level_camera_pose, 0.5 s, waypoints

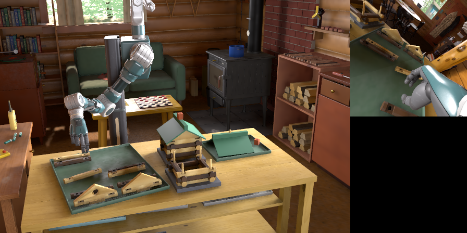R -424 718 1590, 1 100 -1, 31 -1 -95, 27, tips 15 26 124, 24 68 126, 6 68 125, -10 40 66, -21 39 60. Base. Camera 810, -1 34 94, 100 2 0
R394679648501600499531499405027t500500500i500500500m500500500r500500500l500500500 B500500500

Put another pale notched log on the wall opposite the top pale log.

R374684662501600500532500405027t500501500
